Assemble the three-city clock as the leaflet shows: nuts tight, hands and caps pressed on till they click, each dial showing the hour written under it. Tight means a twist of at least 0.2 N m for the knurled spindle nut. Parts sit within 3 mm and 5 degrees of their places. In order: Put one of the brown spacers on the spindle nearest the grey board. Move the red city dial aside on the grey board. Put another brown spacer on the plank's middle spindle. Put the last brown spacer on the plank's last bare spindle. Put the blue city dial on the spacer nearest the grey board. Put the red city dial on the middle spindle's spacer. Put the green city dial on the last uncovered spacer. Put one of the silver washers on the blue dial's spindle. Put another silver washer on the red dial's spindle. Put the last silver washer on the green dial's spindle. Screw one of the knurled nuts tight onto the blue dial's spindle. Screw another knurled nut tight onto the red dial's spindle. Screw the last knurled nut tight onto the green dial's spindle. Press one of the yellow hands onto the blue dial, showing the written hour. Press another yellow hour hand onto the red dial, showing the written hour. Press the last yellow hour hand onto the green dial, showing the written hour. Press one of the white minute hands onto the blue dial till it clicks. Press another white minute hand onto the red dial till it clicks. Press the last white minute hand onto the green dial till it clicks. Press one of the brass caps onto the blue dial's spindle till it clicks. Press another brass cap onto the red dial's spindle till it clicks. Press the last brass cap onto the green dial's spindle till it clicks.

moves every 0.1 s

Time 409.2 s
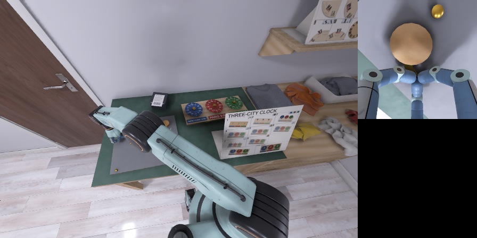C556 R404680334500600500560500420002t500489632i508505632m495503630e473583293 E493556

R500489500500501501500
R504479503500503501500t500501500
R511473508500505500500t500501500
R516479512500506500500t500504501i496498501m502499502
R511491508
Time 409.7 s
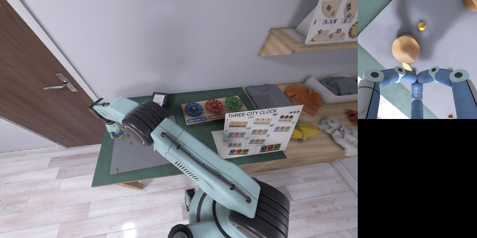C556 R409670338499600500554501416000t500491633i507504633m495503632e476572295 E493556

Rt500505500i496498500
R499501500500500499500t500502498i497498497m502499498
Rt500504497i495497496m505498497
R500500500
hold
hold
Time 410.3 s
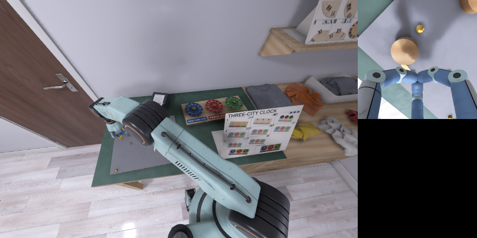C556 R409670338500600500554500416000t500492633i507504634m495503633e477572295 E493556

R496501498500497500500t500502498i497498497m502499498
R491502495500493500500t500496499i502501498m496502499
R488503493500490500500t500492500i507504499m491505500
R488505493500490500500t500492500i508505499m491505500
R492504495500493500500
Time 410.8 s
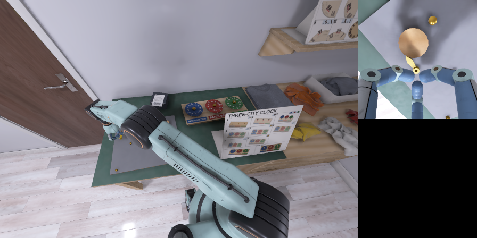C556 R405671335500600500564500424013t500485633i512507632m488507632e474577293 E493556

Ri502502500
R499500500500499500500
hold
R500500500
hold
